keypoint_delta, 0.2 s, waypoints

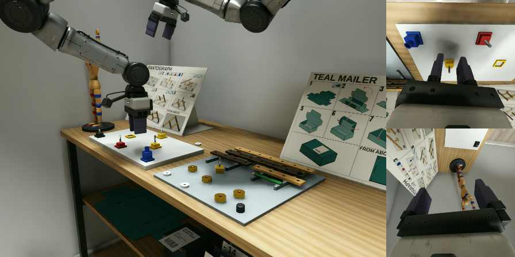R -128 -60 1193, -35 93 13, -50 -6 -86, 94. L -178 242 932, -1 100 0, -51 0 86, 31. Camera 336, 0 25 97, 100 1 0

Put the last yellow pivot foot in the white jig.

R500500500 L553503465506500503494500497
